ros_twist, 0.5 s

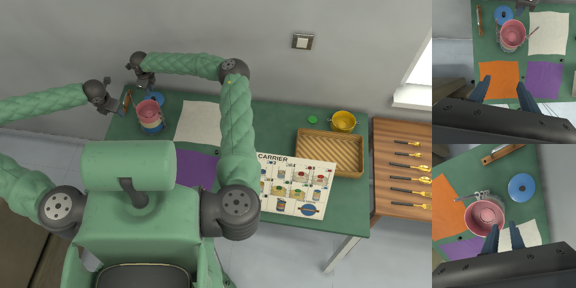R 859 176 214, 1 0 -100, 96 -28 1, 22. L 642 272 348, 23 -9 -97, -38 -93 0, 56. Base. Camera -306 -233 1672, 51 5 -86, 2 -100 -5

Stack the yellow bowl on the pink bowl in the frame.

right_twist: {linear: {x: -0.018, y: -0.142, z: 0.113}, angular: {x: 0.00, y: 0.00, z: -0.06}}
right_gripper: {position: 0.022}
left_twist: {linear: {x: 0.000, y: -0.001, z: 0.000}, angular: {x: 0.00, y: 0.00, z: 0.00}}
left_gripper: {position: 0.056}
cmd_vel: {linear: {x: 0.000, y: 0.000}, angular: {z: 0.000}}
